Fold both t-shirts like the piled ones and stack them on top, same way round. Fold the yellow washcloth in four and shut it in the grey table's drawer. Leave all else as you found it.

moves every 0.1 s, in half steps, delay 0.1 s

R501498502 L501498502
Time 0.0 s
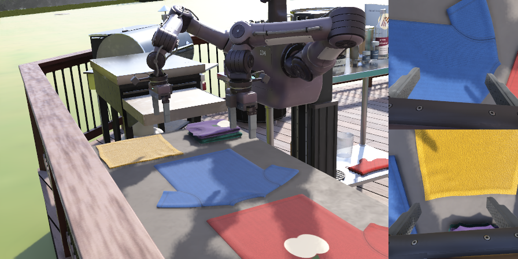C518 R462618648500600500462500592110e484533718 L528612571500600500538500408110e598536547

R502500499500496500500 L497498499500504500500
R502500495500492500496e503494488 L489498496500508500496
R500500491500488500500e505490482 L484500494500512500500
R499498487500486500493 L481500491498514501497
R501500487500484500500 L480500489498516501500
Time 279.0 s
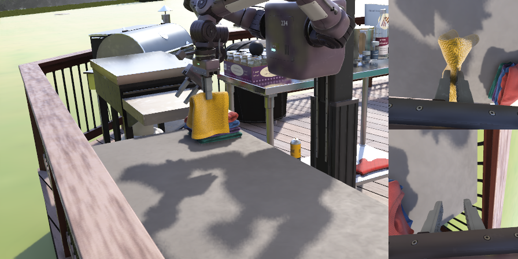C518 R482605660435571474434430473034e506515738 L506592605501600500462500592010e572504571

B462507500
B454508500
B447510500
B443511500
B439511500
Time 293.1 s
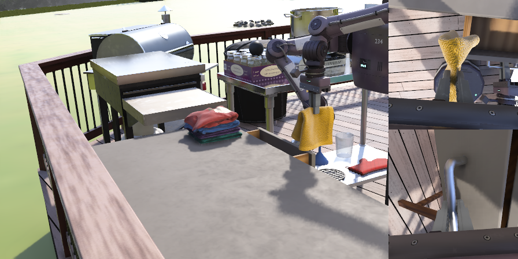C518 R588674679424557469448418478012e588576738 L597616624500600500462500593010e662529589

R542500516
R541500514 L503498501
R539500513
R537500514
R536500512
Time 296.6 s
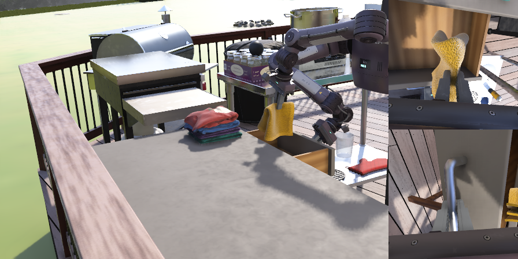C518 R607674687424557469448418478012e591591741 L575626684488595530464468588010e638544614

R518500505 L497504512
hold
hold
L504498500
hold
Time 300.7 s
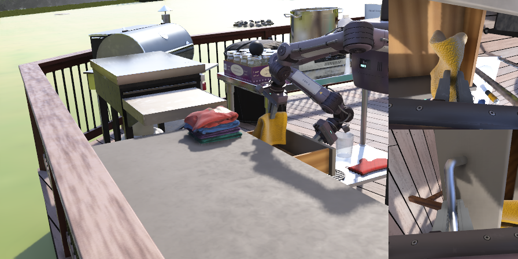C518 R608674687424557469448418478012e591591741 L570639694488594531464466587010e633553623

L500528509
L501530508
L501530506
L501528506
L502526504
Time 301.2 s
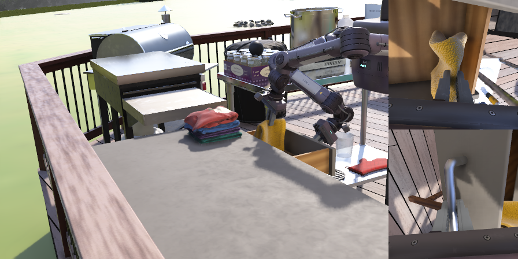C518 R608674687424557469448418478012e591591741 L570648697487594531464466587010e632559626

L504524498
L510522487503500501500
L514518476
L516514471503500503500
L516510471
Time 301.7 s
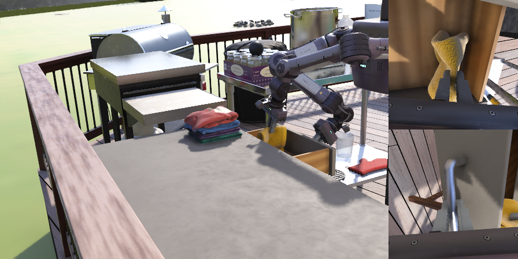C518 R608674687424557469448418478012e591591741 L571654694486594533464465586010e632562621

L515506469503500501500e507498471
L515504469504500500500
L517502469
L517504469503500501500
L515506469503500503500
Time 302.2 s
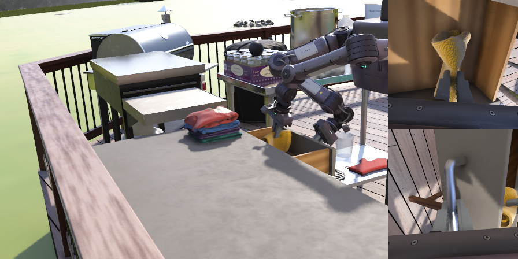C518 R608674687424557469448418478012e591591741 L574657685486593535464462585010e635562611

L514508472
L515510474503500501500
L513512475504500500500
L513514475505500502500
L514516476
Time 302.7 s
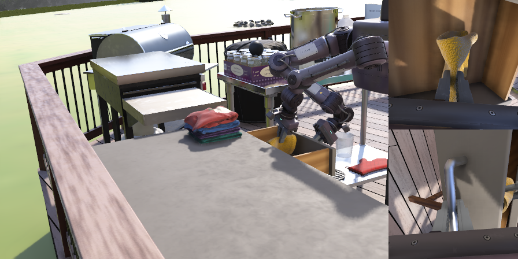C518 R608674687424557469448418478012e591591741 L577660677485591538465459584010e638564603

L513516479
L511516480503500501500
L509518481
L509518481
L510518483501500502500
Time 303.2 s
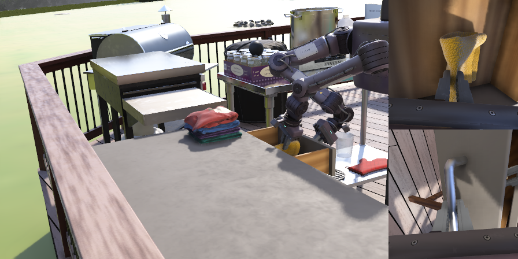C518 R608674687424557469448418478012e591591741 L580666672484591539465457584010e640567598

L509518485503500501500
L510516487503500501500
L508516488
L509516490
L507514490
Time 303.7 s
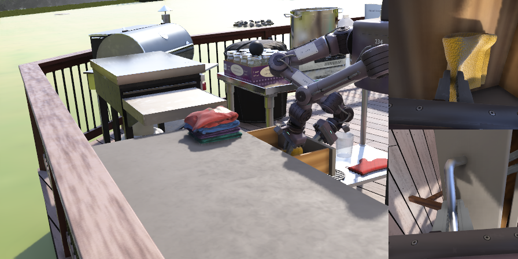C518 R608674687424557469448418478012e591591741 L582671668484590540466456583010e642570596

L505514491
L505514491
L506512493
L505510496
hold
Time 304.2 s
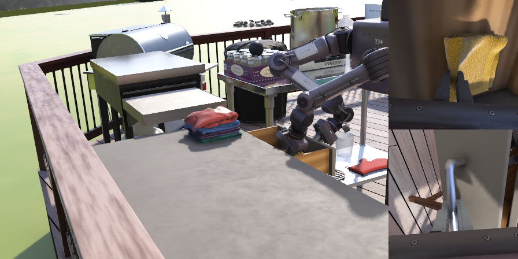C518 R608674687424557469448418478012e591591741 L582675666483590540466456583010e642572595

L504500498
hold
hold
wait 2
L503496501
L501496502
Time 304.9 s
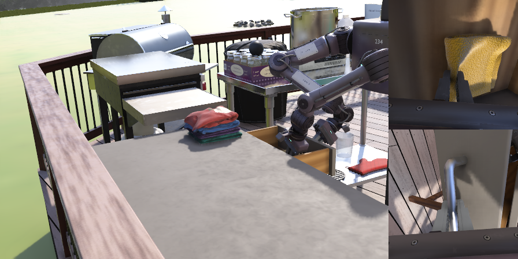C518 R608674687424557469448418478012e591591741 L583676665483590540466456583010e643572595

hold
hold
hold
L504498500500500500539
hold
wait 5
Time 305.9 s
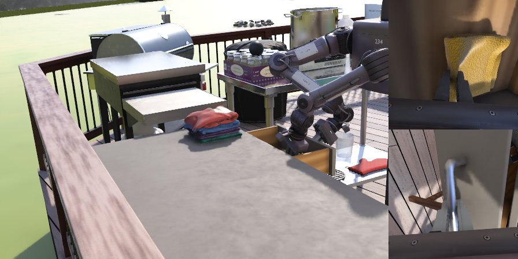C518 R608674687424557469448418478012e591591741 L583676666484590540466457583024e642572595

hold
hold
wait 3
L503494497
L506484493e501486497
L507476490501500502503
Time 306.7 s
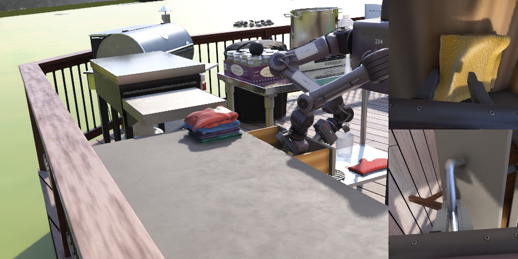C518 R608674687424557469448418478012e591591741 L583675665484590540465456583049e643571594

L507472486
L507468486500500500504
L508464488
L507460490497500499500
L508458492495500498500
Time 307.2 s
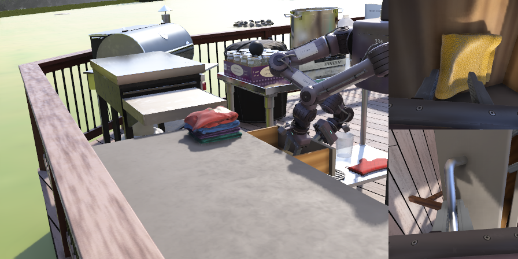C518 R608674687424557469448418478012e591591741 L584667662483590540466456583053e646565590

L505454491495500498500
L506452493495500498500
L506452493495500498500
L506450493494500496500
L504448494494500496500
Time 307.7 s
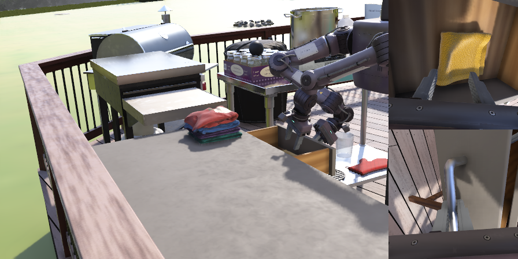C518 R608674687424557469448418478012e591591741 L585654659485592536465461585053e647556590

L504450494495500498500e502462510
L504450494495502498500e502466510
L504450494493502499500e502470510
L502452495495500498500e501472513
L500452496495500498500
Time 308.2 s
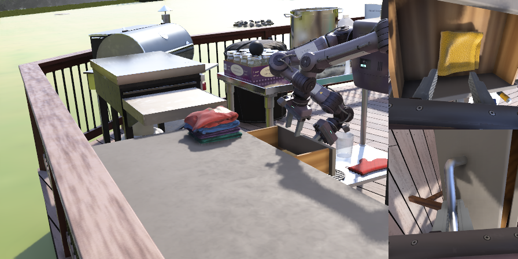C518 R608674687424557469448418478012e591591741 L585640658487594530464467587053e649546592

L500456496495500498500
L498458496495500498500
L498460496495500498500
L500464496
L501470497497500499500
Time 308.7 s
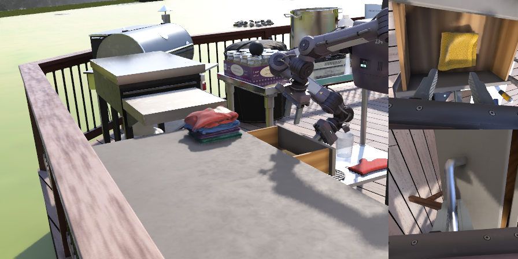C518 R608674687424557469448418478012e591591741 L584629656489596526464472589053e650540594

L501472497497500499500
L500480500497500499500
hold
hold
hold
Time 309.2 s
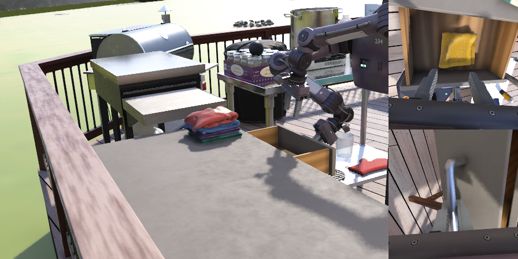C518 R608674687424557469448418478012e591591741 L584624656490597524463474589053e650538596

hold
R507500501 L509498491
R502500499 L514496483497500499500
R494500496 L518494477
R489500494 L520496476497500499503
R481500491 L520496471495500498500
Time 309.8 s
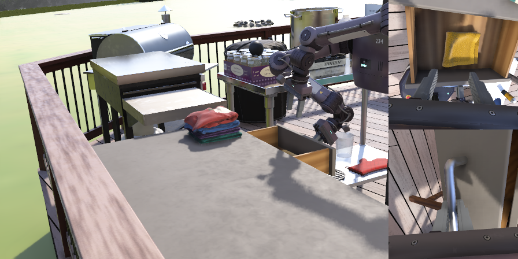C518 R608674687424557469447418478012e591590741 L587623652491597523463476590053e653537593

R473500488 L520496467495500498500
R468500486 L523496463495500498500
R468500486 L528496464495500498500
R468500486 L528494464495500498500e524486485
R468500486 L527492462495500498500
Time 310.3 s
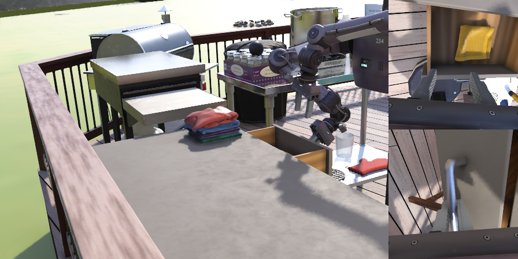C518 R603675685425558469446419478012e590586740 L593622643492598518463481591056e659534588

R465500485 L527494462495500498500
R465500485 L527494462495500498503
R462500484 L528494464494500496500
R462500484 L526494465
R462500484 L524494465497500497500
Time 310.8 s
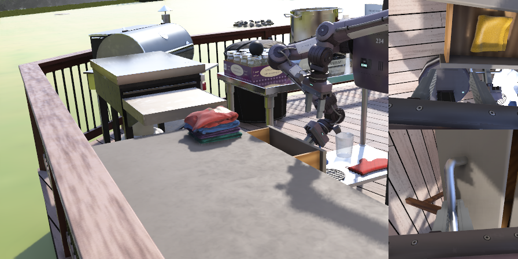C518 R596675682425558469446419477012e589581738 L601620633494599513462486592059e666532583

R462500484 L525494467495500498500
R461500482 L522494471495500498500
R460500483 L519496474
R460500483 L516498477497500499500
R460500483 L513498481497500499500e511492500
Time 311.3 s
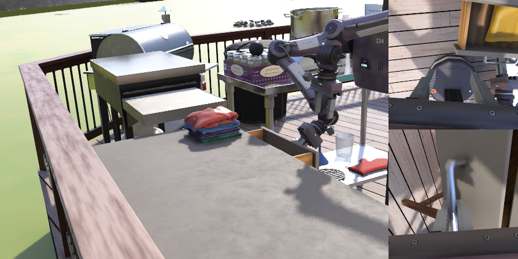C518 R589675679425558468446419477012e588575734 L607619624496599509462490592059e672532580

R460500483 L509498490497500499500
R460500483
R460500483
R460500483
R460500483
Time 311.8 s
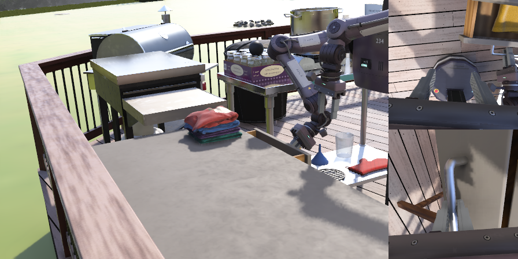C518 R581675676425558469446419477012e588570730 L608619622496600508462491592059e673530580

R460500483
R460500483e504486479
R461500482
R461500482
R461500482e500498500
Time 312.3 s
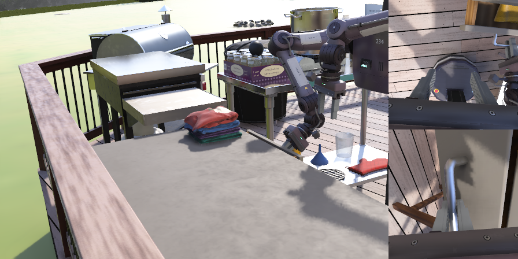C518 R572675672425558469447419477012e589566726 L608619623496600508462491592059e673531580

R462498484e499500507
R464498483e497502503
R464498483
R465498485
R467498484
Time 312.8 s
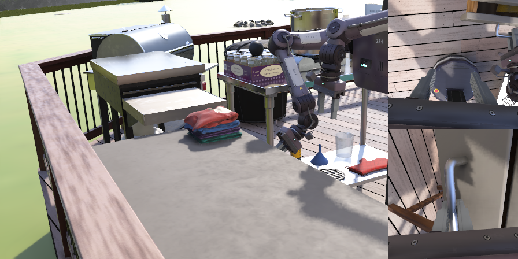C518 R565675669425558469447419477012e589566727 L608619623496600508462491592059e673530580

R467498484e497504499
R468498486e497506503
R469498485e497508503
R470498487e495510504
R473498488e496510506
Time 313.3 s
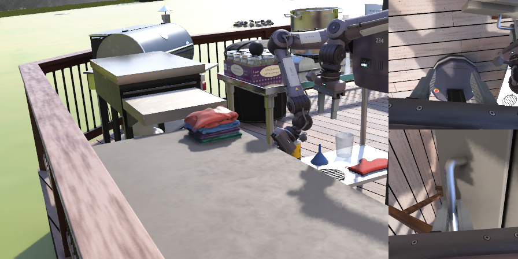C518 R559675667425558469447419477012e589566729 L608619623496600508462491592059e673530580

R473498488e499510507
R475498487e496512506
R475498489e498510505
R478498490e499508503
R483498492e497508503
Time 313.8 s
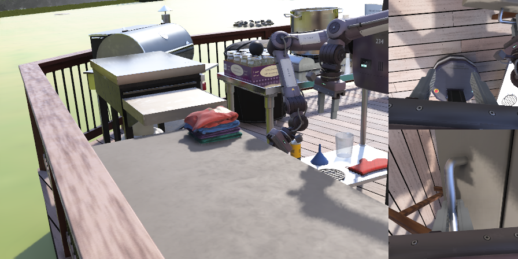C518 R554675665425558469447419477012e588568731 L608619623496600508462491592059e673531580

hold
R489498494
hold
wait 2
L499500498
L497502499
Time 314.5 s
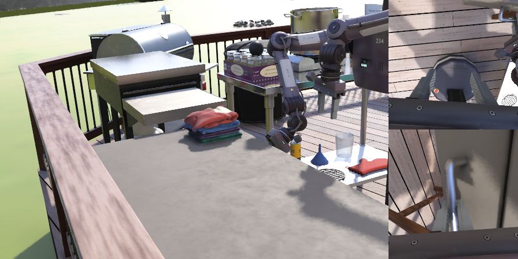C518 R554675665425558469447419477012e588569732 L608619622496600508462491592059e673530580

hold
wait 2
R494498496499500503518
R499498498e497510508
L502498499
R502498499
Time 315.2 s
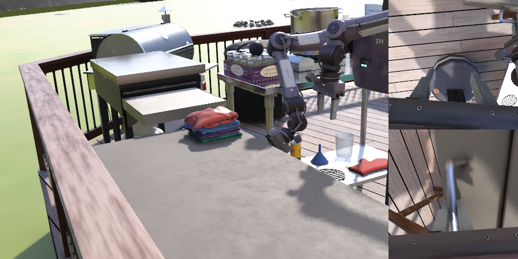C518 R554675665424557469447418478012e588570733 L607619622497600508462491592059e673531580

R509494500
R518490507500500500508e500506520
R523486512e499508531
R528484514e499508531
R530482513e501512537
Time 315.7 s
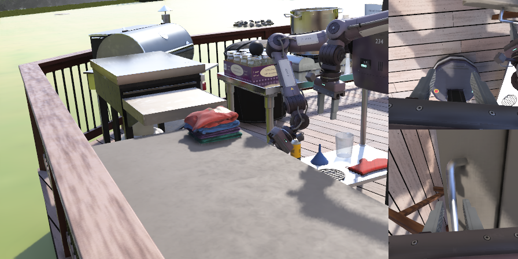C518 R558672666424557469447418478031e588571739 L607619622496600508462491592059e673530580

R530480513e502512539
R527476512
R526472510500500500504
R522470510
R519468509501500497508
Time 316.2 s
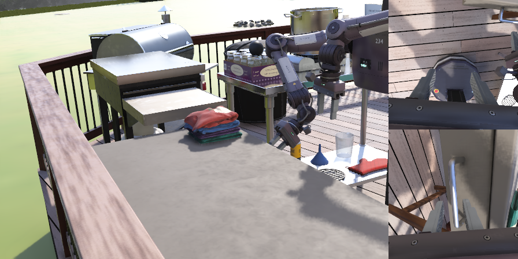C518 R565666669424558469447418478031e588571748 L607619622496600508462491592059e673530580

R517466510502500495500
R518466512501500493511
R518464512502500495500
R516460511502500495503
R514458511502502495500
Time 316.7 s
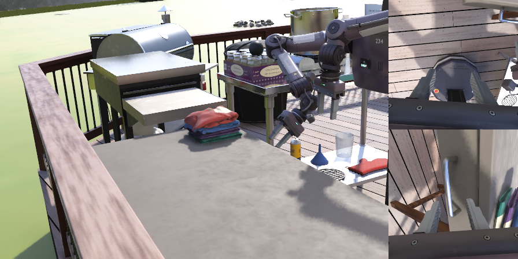C518 R570656672428562470443421476046e591575761 L607619622496600508462491592059e673530580

R512458512502500495504
R512456512502500495500
R509454511503500497503e502502499
R507456512503500497500e498490495
R505456511502502495503e496486495
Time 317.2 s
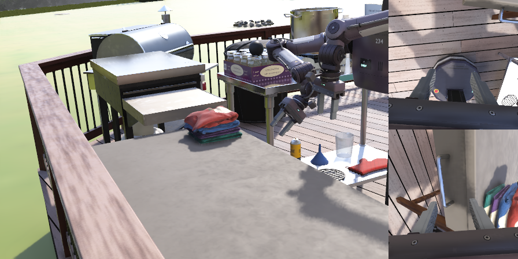C518 R573644675431566471439425475053e592577764 L607619622496600508462491592059e673531580

R505458511502502495500e495472493
R505458511503500497500e495454493
R502462510503500497500e497452497
R501464508503500497504e497458499
R501468508e500464500
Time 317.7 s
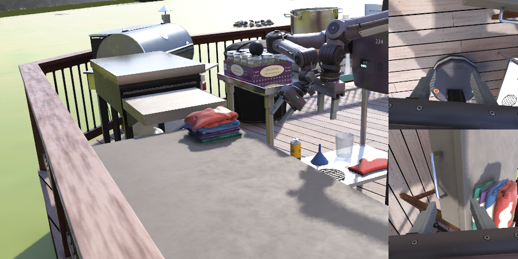C518 R573633678434569472436428474060e592566764 L607619622496600508462491592059e673531580

R501474506501500497500e501472502
R502484504e500484500
hold
hold
hold
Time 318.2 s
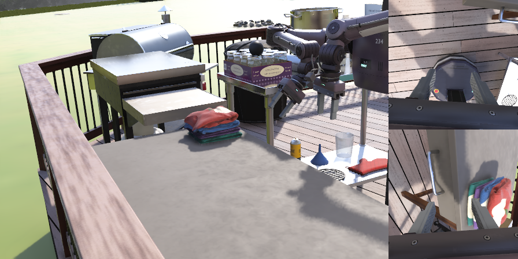C518 R573629679435571473435429473060e592562764 L607619622496600508462491592059e673531580

hold
hold
R502500499
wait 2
R502498499
hold
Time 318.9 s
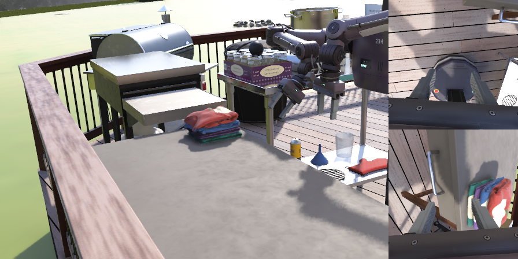C518 R573629679435571473435429473060e592562764 L607619622496600508462491592059e673530580

hold
hold
hold
hold
hold
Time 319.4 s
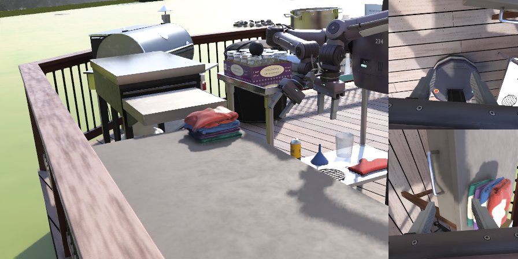C518 R573629679435571473435429473060e592562764 L607619622496600508462491592059e673531580

done
